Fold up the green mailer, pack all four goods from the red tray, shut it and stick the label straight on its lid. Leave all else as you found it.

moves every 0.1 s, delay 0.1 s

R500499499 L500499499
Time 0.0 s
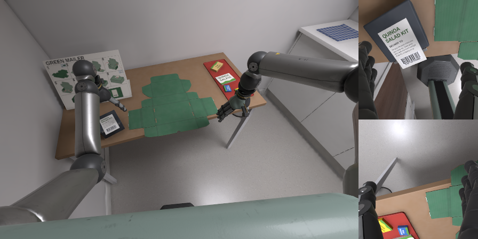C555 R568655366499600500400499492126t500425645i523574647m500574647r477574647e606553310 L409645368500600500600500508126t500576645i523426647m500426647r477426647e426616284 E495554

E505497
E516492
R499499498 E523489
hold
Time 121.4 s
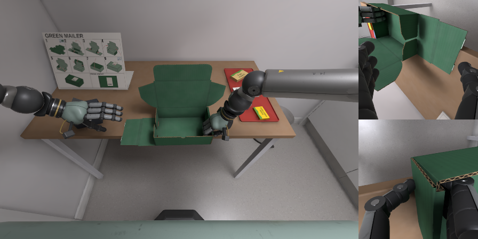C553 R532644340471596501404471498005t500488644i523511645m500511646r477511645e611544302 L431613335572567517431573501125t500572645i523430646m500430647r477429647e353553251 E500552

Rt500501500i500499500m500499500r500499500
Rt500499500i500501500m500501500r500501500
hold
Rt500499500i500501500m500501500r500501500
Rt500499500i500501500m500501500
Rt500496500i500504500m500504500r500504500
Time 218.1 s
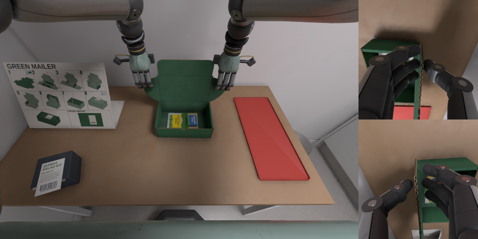C553 R542603377495600501499501400009t500484645i523514647m500511647r477516646e578512309 L463603378505600501502499600002t500514645i523494646m500495647r477495646e423512311 E500552

Rt500505500i500495500r500496500 Lt500495498i500503500m500503499r500503499
Rt500505500i500495500m500495500r500496500 Lt500488494i500506498m500508497r500507497
Rt500505500i500495500r500496500 Lt500480489i500509495m500512494r500511494
Rt500500499i500495500m500499500r500496501 Lt500481490r500510495
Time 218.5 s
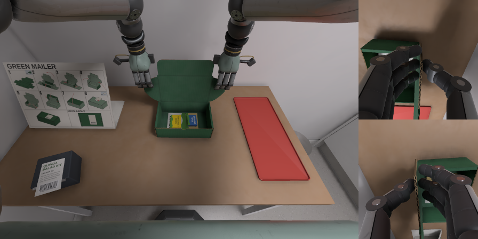C553 R542603377495600501499501400000t500489645i523508647m500507647r477511646e578512309 L463603378505600501502499600000t500512644i523496646m500496646r477497646e423512311 E500552

Rt500500499r500496500 Li500509496m500512494r500511495
Ri500500499r500495500 Li500508497r500510496
Rt500506498i500498499m500496498r500498499 Lt500487494i500505498m500509496r500507497
Rt500514494i500494497m500492496r500495497
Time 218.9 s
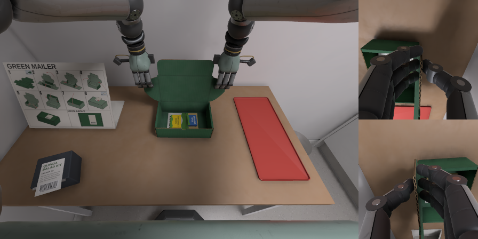C553 R542603377495600501499501400000t500489645i523506647m500506647r477507647e578512309 L463603378505600501502499600000t500512644i523497646m500496646r477497646e423512311 E500552

Rt500521490i500490496m500489495r500492496
Rt500521489i500489495m500488495r500491496
Rr500491496
Ri500489495
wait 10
R500499498 L499498498
R501498498
hold
Lt500486494i500507497m500510496r500508497
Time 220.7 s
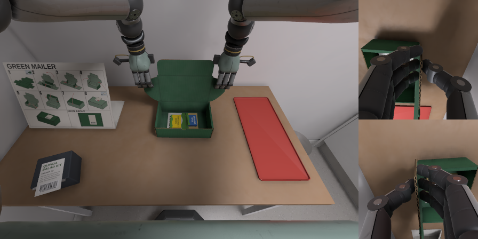C553 R542603377495600501499501400000t500491645i523506646m500506647r477506646e578512309 L463603378506600501502499600000t500512644i523497646m500496646r477497646e423512311 E500552

Lt500484492i500508496m500511495r500509496
R500499498500501500500 L499499498500499500500t500482491i500509495m500512494r500510495
R500499496500508501500 L499499496500492500500
R499499493500515501500 L500499493500485500500i500508496
R499499491500518500500 L501499492501482500500
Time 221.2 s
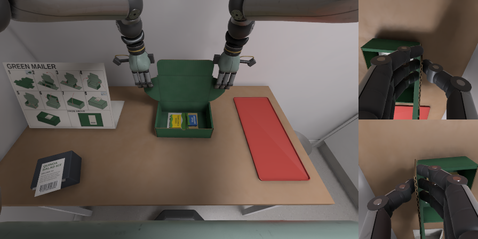C553 R542603376494600501491501400000t500491645i523505646m500506647r477506646e580512308 L463603377506600501495499600000t500512644i523498645m500497646r477497646e422512311 E500552

R498499491500519500500 L501499492501480500500
R498499492500519500500 L501499492500480500500
R498500492500519500500 L502499492500481500500
R497500492500519500500 L502499492500481500500i500506497r500512494
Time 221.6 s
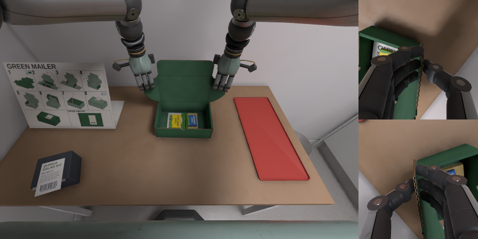C553 R541603373495600503464501407000t500491645i523504646m500506647r477508646e584513308 L463603374505600503467499594000t500512644i523499645m500497646r477496646e418514311 E500552

R496499492500519500500i500492496m500488494r500489495 L503499492500481499500
R496499493500519500500 L503499493500481499500
R496499493500519500500 L503499493500481500500
R495499493500519500500 L504499493500481500500e505499501
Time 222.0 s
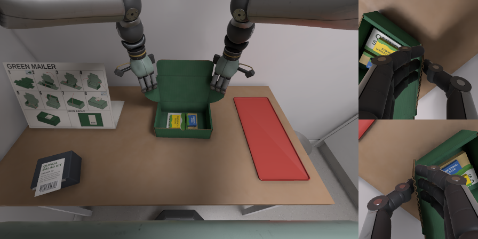C553 R540603370496600504439500421000t500491645i523504646m500506647r477508646e586515308 L465603372505600504442499581000t500512644i523499645m500497646r477495646e415515311 E500552

R494499493500519500500e496497500 L505499494500481500500e507494499
R494499493500519500500e494496500 L506498493500481500500e507496500
R493499494500519500500e495500502 L507498493500481500500
R491499495500520500500 L508499494500480500500
